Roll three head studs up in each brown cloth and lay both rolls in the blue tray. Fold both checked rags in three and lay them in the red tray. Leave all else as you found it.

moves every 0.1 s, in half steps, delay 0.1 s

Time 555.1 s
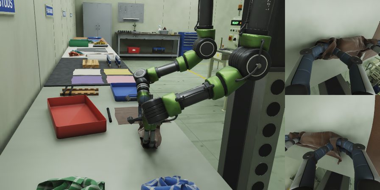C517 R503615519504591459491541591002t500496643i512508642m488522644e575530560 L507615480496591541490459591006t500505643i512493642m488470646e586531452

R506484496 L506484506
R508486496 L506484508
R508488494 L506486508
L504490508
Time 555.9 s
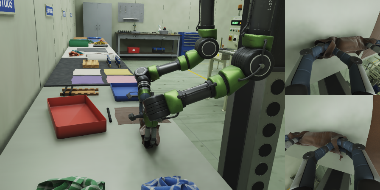C517 R504612520504591459491541591001t500496643i512508642m488522644e577530560 L508612480496591541490459590006t500505643i512493642m488471646e589531452

Lm500502499
Lm500490500
Lm500489499
Lm500495499
Lm500506499
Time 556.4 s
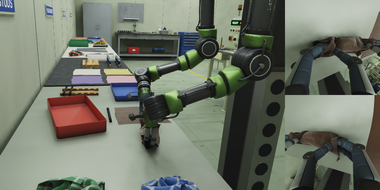C517 R504612519504591459491542590000t500496643i512508642m488514643e577530560 L508612480496591542490458590013t500505643i512493642m488457646e589531452

Lm500511500
R501498498498500499500
hold
R501496498
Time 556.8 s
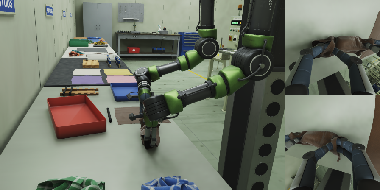C517 R504612519504591458491542590000t500496643i512508642m488513643e577530560 L508612481496591542490458590014t500505643i512493642m488455646e589531452

hold
hold
hold
R503498499m500507500
Rm500507498
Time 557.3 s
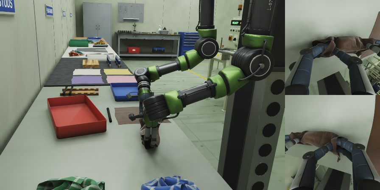C517 R504612519504591458491542590000t500496643i512508642m488513643e577530560 L508612481496591542490458590013t500505643i512493642m488455646e589531452

Rm500507498
Rm500506498
Rm500513502 Lm500504499
Rm500509503 Lm500504499
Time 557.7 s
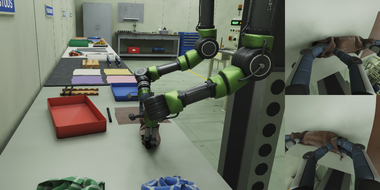C517 R504612519504590458491543590003t500496643i512508642m488524642e577530560 L508612481496591542490458590009t500505643i512493642m488464645e589531452

Rm500504503 Lm500505499
Rm500501503 Lm500503500
Rm500501503
hold
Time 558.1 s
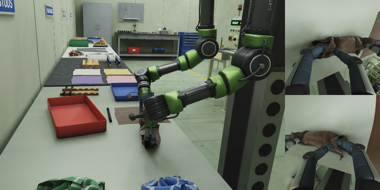C517 R504612519504590458491543590006t500496643i512508642m488530646e577530560 L508612481496591542490458590007t500505643i512493642m488468645e589531452

Rm500501501
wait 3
Lm500506502
Lm500515496
Lm500515496
Lm500515495
Lm500513496
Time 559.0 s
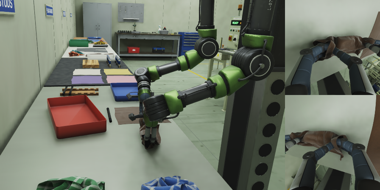C517 R504612519504590458491543590006t500496643i512508642m488531647e577530560 L508612481496591542490458590001t500505643i512493642m488479643e589531452

Lm500512496
Lm500512496
Lm500512496
Lm500511496
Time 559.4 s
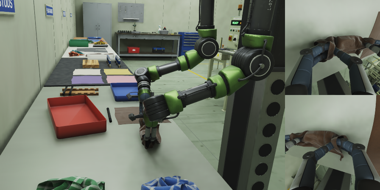C517 R504612519504590458491543590006t500496643i512508642m488531647e577530560 L508612481496591542490458590000t500505643i512493642m488489640e589531452

Lm500511495
Lm500511495
Lm500511495
Lm500511495
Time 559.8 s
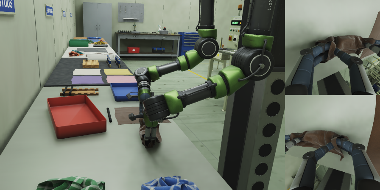C517 R504612519504590458491543590006t500496643i512508642m488531647e577530560 L508612481496591542490458590000t500506644i512494642m488494639e589531452

Lm500512494
hold
Lm500512494
Rm500490500
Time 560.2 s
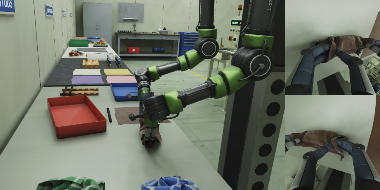C517 R504612519504590458491543590006t500496643i512508642m488531647e577530560 L508612481496591542490458590000t500507644i512494642m488496639e589531452

Rm500486497
Rm500485496 Lm500512494
Rm500485496
Rm500486495
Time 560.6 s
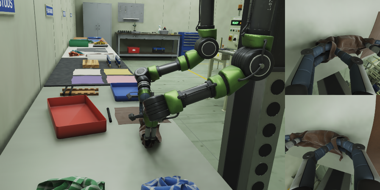C517 R504612519504590458491543590001t500496643i512508642m488520645e577530560 L508612481496591542490458590000t500507644i512495642m488496640e589531452

Rm500486494 Lm500512493
Rm500486494
Rm500487494
Rm500488494
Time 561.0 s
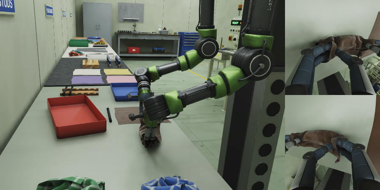C517 R504612519504590458491543590000t500496643i512508642m488508641e577530560 L508612481496591542490458590000t500508644i512495641m488496640e589531452

Ri500487494m500488494
Rm500488494
Rm500488494
Rm500488493
Rm500487493
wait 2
R502494501 L502494501
R502488501 L502488501
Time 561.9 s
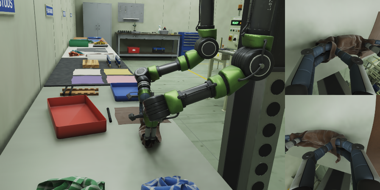C517 R504612519504590458491543590000t500494643i512506643m488505640e577530560 L508612481496591542490458590000t500508644i512495641m488496640e589531452

R502486501 L502486501
R503484499 L502484501
R501484498 L502484501
R501482498 L502482501
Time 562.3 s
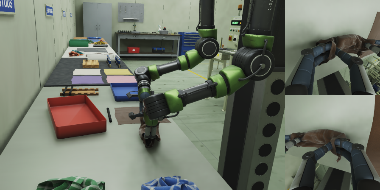C517 R504611519504591458491543590000t500494643i512506643m488505640e578530560 L508611481496591542490458590000t500508644i512495641m488496640e589531452

R502482501 L502482501
R502482501 L502480501
R502482501 L502482501
R502484501 L502484501
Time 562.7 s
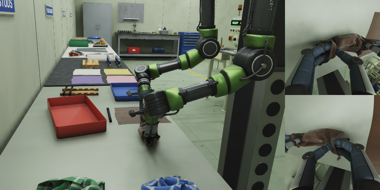C517 R504608519504591458491543590000t500494643i512506643m488505640e579530560 L508608481496591542490458590000t500508644i512495641m488496640e591531452

hold
R503492499
hold
R503496499 L502496501
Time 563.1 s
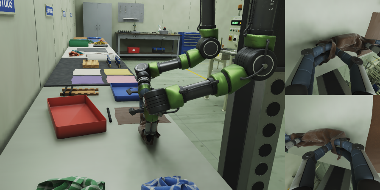C517 R504607519504591458491543590000t500494643i512506643m488505640e579530560 L508607481496591542490458590000t500508644i512495641m488496640e591531452

hold
hold
hold
hold
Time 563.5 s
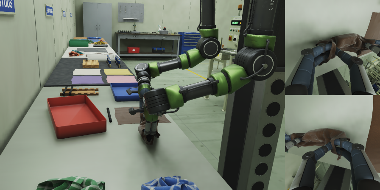C517 R504607519504590458491543590000t500494643i512506643m488505640e580530560 L508607481496591542490458590000t500508644i512495641m488496640e591531452

hold
hold
hold
hold
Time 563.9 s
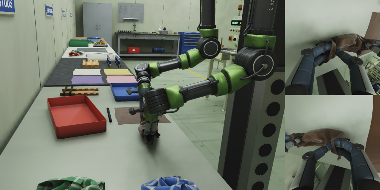C517 R504607519504590458491543590000t500494643i512506643m488505640e580530560 L508607481496591542490458590000t500508644i512495641m488496640e591531452

hold
hold
hold
hold
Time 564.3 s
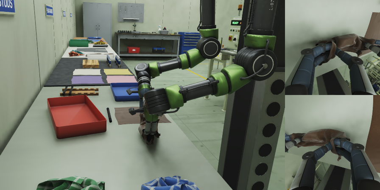C517 R504607519504590458491543590000t500494643i512506643m488505640e580530560 L508607481496591542490458590000t500508644i512495641m488496640e591531452

hold
hold
hold
hold
hold
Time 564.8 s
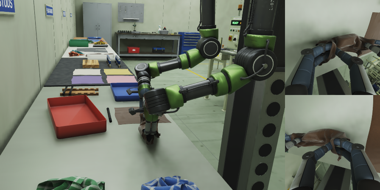C517 R504607519504590458491543590000t500494643i512506643m488505640e580530560 L508607481496591542490458590000t500508644i512495641m488496640e591531452

hold
hold
hold
hold
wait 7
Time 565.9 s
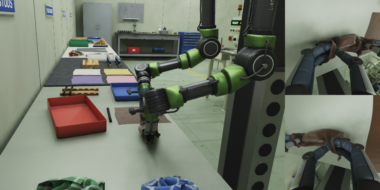C517 R504607519504590458491543590000t500494643i512506643m488505640e580530560 L508607481496591542490458590000t500508644i512495641m488496640e591531452

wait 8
R505498497500498500500 L507498498
R507498492502496501500 L512498496499498502500
R511498487502492501500 L520496492499494502500
R514496482502490501500 L525496489497492501500
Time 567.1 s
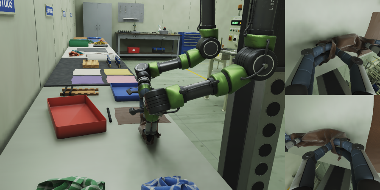C517 R504607518505591458491542590000t500494643i512506643m488505640e580530560 L508607481496591542490458590000t500508644i512495641m488496640e592531452

R516496482502488501500 L527496488498490499500
R516496484502488501500 L527498488498490499500
R513500487502490501500 L525498489498490499500
R511502491502492501500 L522498490498492499500
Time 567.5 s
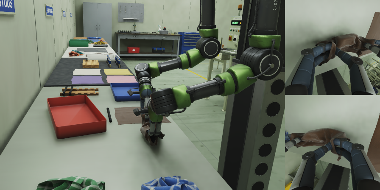C517 R506607516507591459485541590000t500494643i512506643m488505640e579530561 L512607479493591541486459590000t500508644i512495641m488496640e597531453

R511508493502494501500 L520500492498494499500
R509514497502496501500 L517506493497494501500
R509520497502496501500 L517514493
R507520498 L516520495497496501500
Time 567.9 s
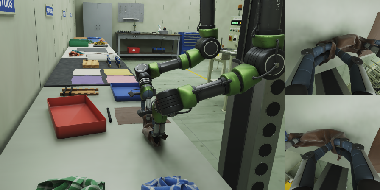C517 R508608514508592461482540590000t500494643i512506642m488505640e579530561 L515607477492592539482460590000t500508644i512495641m488496640e601530454

R504520499504498501500 L513522494496498499500
R500518500506498502500 L508522494496498499500
R494516500508500503500 L500518494492498497500
R489514501509500503500 L494516492492500499500
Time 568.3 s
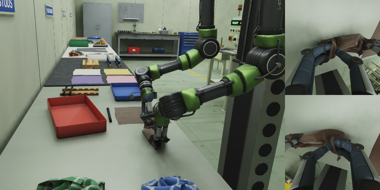C517 R508611514508592463480538590000t500494643i512506642m488505640e578530561 L517611476492592538481461590000t500508644i512495641m488497639e602530454

R485514501509500503500m500487493 L488516492490500499500
R483512501509500503500 L484516491490500499500
R483508501508500503500 L482512492491500497500
R484506503506500502500 L484508492492500497500
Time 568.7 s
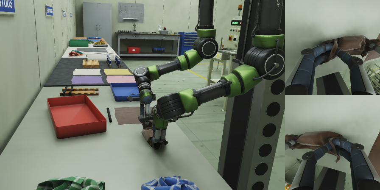C517 R506614514507594467480534592000t500494643i512505642m488504640e576530561 L515613475492594534480465592000t500508644i512496641m488497639e600530454

R489502503504500501500 L489504494
hold
hold
hold
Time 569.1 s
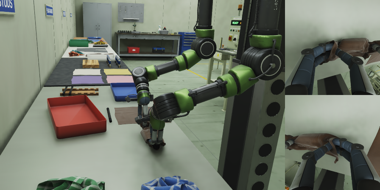C517 R504615515506595470480531593000t500494643i512505642m488504640e574530561 L513615474493595531480469593000t500508644i512496641m488498639e597531453

hold
R502500501
R501500503502500501500 L501500498497500501500
R499500504504500501500 L501500496496500501500
R499500504 L501500496494500500500
R499500504504500499500 L502500494
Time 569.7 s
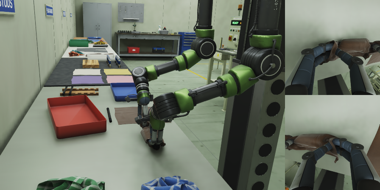C517 R503615515506595470480530593000t500494643i512505642m488504640e574530561 L513615473493595530480469593000t500508644i512496641m488498639e597531453

R498500506506500500500 L502500494494500498500
L502500494
R498500506506500502500 L500500494494500498500
R498500506506500502500 L500500494
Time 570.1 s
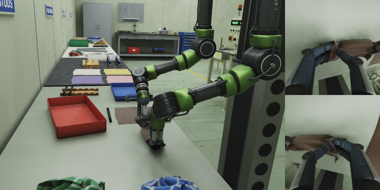C517 R503615516506596473480528594000t500494643i512505642m488504640e573531561 L513615472494596527480472594000t500508644i512496641m488498639e597531453

R500500506 L500500494494500500500
R500500506506500502500 L502500494
R500500506 L502500494494500500500
R498500506506500502500 L503500492494500498500
